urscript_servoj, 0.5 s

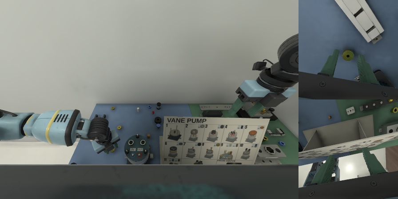R joints 136 71 -116 126 106 -92 54, 325 -330 321, 0 0 -100, -1 -100 0, 60. L joints 82 47 -112 122 -118 69 -62, 302 201 29, -1 0 -100, 59 -81 -1, 40. Torso joints 517. Base. Head 0 46. Camera 92 0 623, 70 0 -72, 0 -100 0
servoj([2.3728, 1.2403, -2.0217, 2.2077, 1.8528, -1.6031, 0.9358]) # right
rq_move(115) # right
servoj([1.4256, 0.8205, -1.9474, 2.1250, -2.0562, 1.2043, -1.0751]) # left
rq_move(161) # left
set_torso([0.517])
set_base([0.000, 0.000, 0.0000])
set_head([0.0000, 0.8003])

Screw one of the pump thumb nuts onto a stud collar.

servoj([1.4033, 0.8107, -1.9541, 2.1013, -2.0780, 1.1866, -1.0758]) # left
